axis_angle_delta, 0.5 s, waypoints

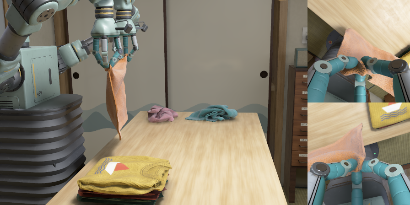R 396 -115 1172, 1 0 -100, -75 -67 -1, 4, tips 0 -11 144, 6 6 142, -11 3 144. L 397 113 1172, 0 0 -100, 95 -30 0, 5, tips 0 12 144, 8 -5 143, -9 -3 143. Base. Camera 779 -1281 1290, -19 96 -20, 98 19 -3

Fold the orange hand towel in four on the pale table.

right position: -2.3 -0.4 -2.4; rotation: -0.25 0.97 0.06 0.2; gripper: 0.8; thumb: 0.0 1.7 -1.0; index: -1.9 -1.4 -1.6; middle: 2.4 -1.0 -1.6
left position: -2.3 -0.2 -2.3; rotation: 0.10 0.98 -0.15 0.2; gripper: 0.7; thumb: 0.0 -1.6 -1.0; index: -2.1 1.2 -1.6; middle: 2.2 1.0 -1.5
base: 0.0 0.0 0.0
